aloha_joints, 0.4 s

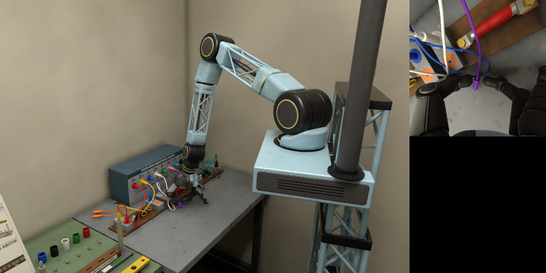R joints 42 66 13 115 13 -14 89, 578 -269 25, 27 -3 -96, -74 -64 -19, 19, tips 0 -22 158, 30 125 157, 0 20 160, -30 128 154. Torso joints 742. Base. Camera 78 1042 832, 26 -91 -32, -96 -28 1
[0.738, 1.159, 0.219, 1.999, 0.220, -0.244, 1.553, 0.13, 0.000, -0.022, 0.158, 0.030, 0.125, 0.157, 0.000, 0.020, 0.160, -0.030, 0.128, 0.154, 0.742, 0.000, 0.000, 0.000]

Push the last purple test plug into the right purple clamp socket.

[0.771, 1.181, 0.241, 1.991, 0.193, -0.261, 1.543, 0.06, 0.000, -0.017, 0.157, 0.030, 0.124, 0.157, 0.000, 0.014, 0.160, -0.030, 0.124, 0.157, 0.741, 0.000, 0.000, 0.000]
